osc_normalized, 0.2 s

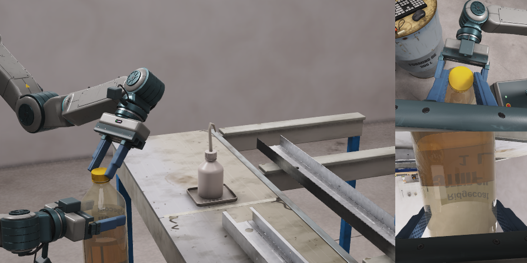R 736 -40 1113, 29 94 -17, -96 30 0, 97. L 735 -38 1215, -12 -69 -71, -98 17 0, 38. Camera 1484 -1106 1771, -41 84 -34, 90 44 0

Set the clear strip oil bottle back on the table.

[0.003, 0.001, -0.002, 0.000, 0.000, 0.000, -0.59, 0.003, 0.001, -0.002, 0.000, 0.000, 0.000, 1.00]
